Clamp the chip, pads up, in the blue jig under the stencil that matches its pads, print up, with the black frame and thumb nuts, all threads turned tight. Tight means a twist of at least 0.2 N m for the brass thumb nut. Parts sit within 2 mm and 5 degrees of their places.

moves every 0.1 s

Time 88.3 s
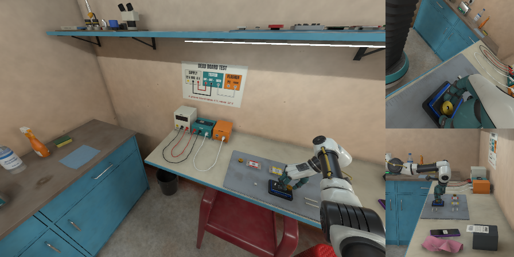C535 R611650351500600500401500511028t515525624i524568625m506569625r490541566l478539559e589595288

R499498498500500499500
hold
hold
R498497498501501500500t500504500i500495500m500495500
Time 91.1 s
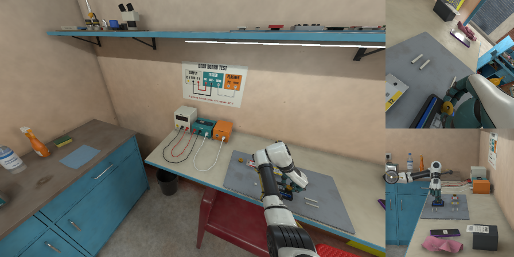C535 R610650351500600501589500455018t515530624i524563625m506563625r490542556l478541551e561615287

R499497500499541500500
R499497500500533500500
R499497500500529500500
R499497500500526500500
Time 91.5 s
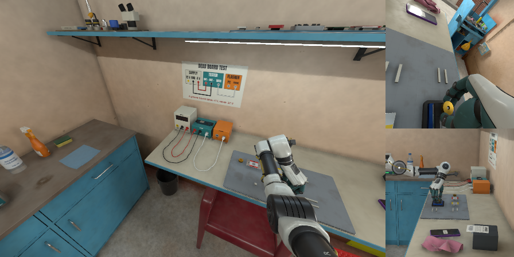C535 R611650351501600501559500419018t515530624i524563625m506564625r490543556l478541551e563599299

R498497499500515500500
R498496499500505501500
hold
R498497499500500500500
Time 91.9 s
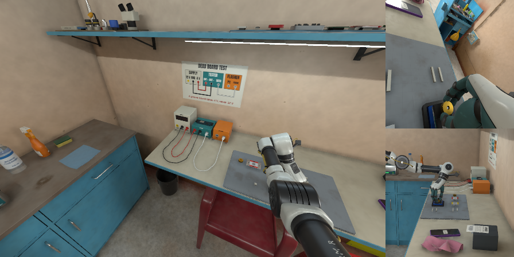C535 R610650351500600500543500410018t515530624i524563625m506564625r490543556l478541551e563592303

hold
Rt501508498i499495499m500496499
R499497499500497500500t500502500i500499500m500499500
R499497499500492500500t500499500i500501500m500501500
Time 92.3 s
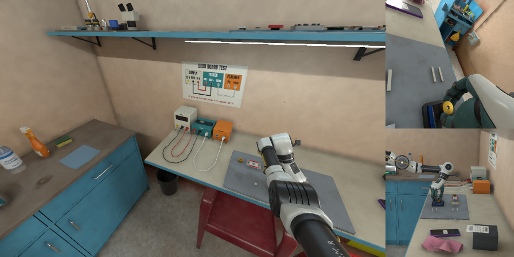C535 R610650351500600500544500410019t515530624i524564626m506564625r490543556l478541551e563593302

R498497499500482500500t500497500i500503500m500503500
R498498498500472500500
R499499498500467500500
R499499498500460500500
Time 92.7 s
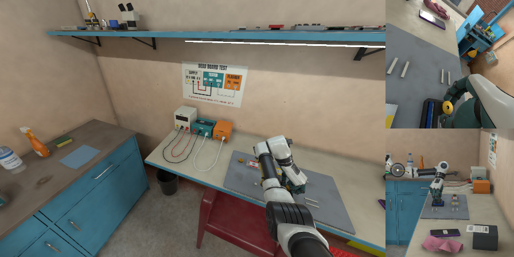C535 R610650351500600500574500432025t515527624i524567626m506567625r490543556l478541551e562607293

R498499498500453500500i500501500m500501500r500498502l500499502
R498499498500448500500t500499501r500498506l501498505
R499498498500445499500t500498501r500500505l500499504
R499498498501444499500r500499503l501498503
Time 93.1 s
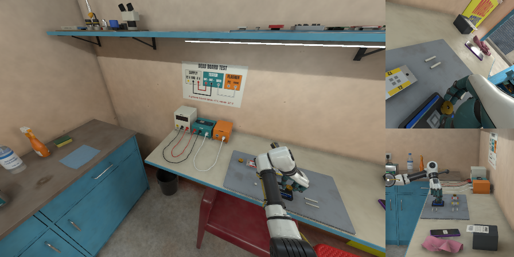C535 R610650351500600500600500501027t515526624i524568626m506568625r490541561l478540555e563623276

R499498498501445500500m501500500r500500502l500499504
R499498499500444500500r500500502
R500498499500444500500r500500502l500501503
R500498499500445500500r500500502l501500502
